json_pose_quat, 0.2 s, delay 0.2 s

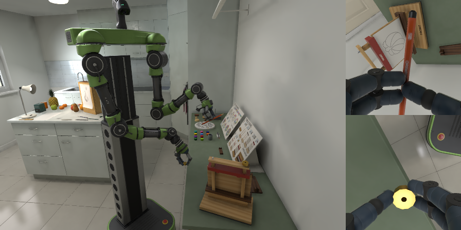R 332 190 878, 8 14 -99, -96 -25 -11, 18, tips 0 -19 145, 12 14 147, -12 18 146. L 467 296 1195, 58 -43 -69, 10 88 -46, 0, tips 0 7 128, 12 -7 130, -12 -7 130. Base. Camera 1080 -690 1618, -66 68 -32, 73 69 -3
{"right": {"position": [0.332, 0.190, 0.878], "rotation": [0.079, -0.790, 0.608, 0.009], "gripper": 0.018, "thumb": [0.000, -0.019, 0.145], "index": [0.012, 0.014, 0.147], "middle": [-0.012, 0.018, 0.146]}, "left": {"position": [0.467, 0.296, 1.195], "rotation": [0.308, -0.028, 0.919, -0.243], "gripper": 0.000, "thumb": [0.000, 0.007, 0.128], "index": [0.012, -0.007, 0.130], "middle": [-0.012, -0.007, 0.130]}, "base": [0.000, 0.000, 0.000]}

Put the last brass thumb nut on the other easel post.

{"right": {"position": [0.332, 0.193, 0.878], "rotation": [0.077, -0.790, 0.608, 0.008], "gripper": 0.003, "thumb": [0.000, -0.012, 0.143], "index": [0.012, 0.006, 0.144], "middle": [-0.012, 0.013, 0.145]}, "left": {"position": [0.468, 0.301, 1.193], "rotation": [0.308, -0.028, 0.919, -0.245], "thumb": [0.000, -0.001, 0.125], "index": [0.012, 0.011, 0.112], "middle": [-0.012, 0.011, 0.112]}, "base": [-0.004, -0.015, -0.014]}
